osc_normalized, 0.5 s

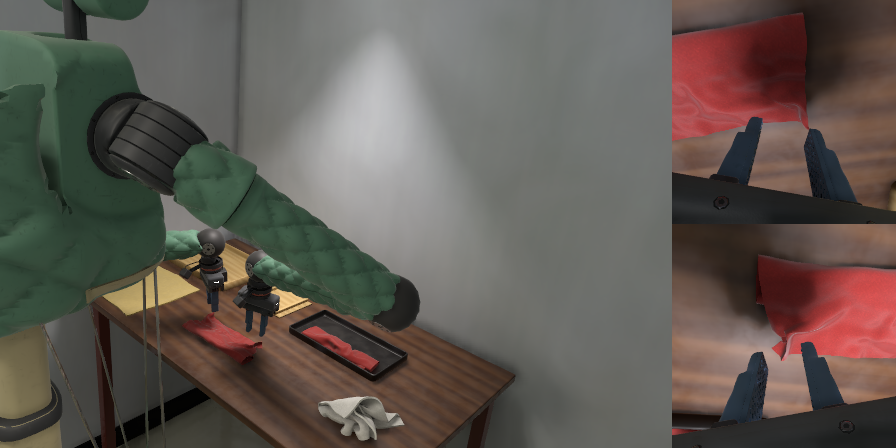R 521 -10 72, 2 8 -100, -39 92 6, 32. L 522 194 66, 7 1 -100, 37 93 3, 39. Base. Camera -443 -1088 957, 71 60 -35, 67 -74 9

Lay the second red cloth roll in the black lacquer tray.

[-0.096, -0.034, 0.037, 0.103, -0.037, 0.432, 0.23, -0.095, -0.084, 0.023, 0.039, -0.039, -0.432, 0.05, 0.000, 0.000, 0.000]
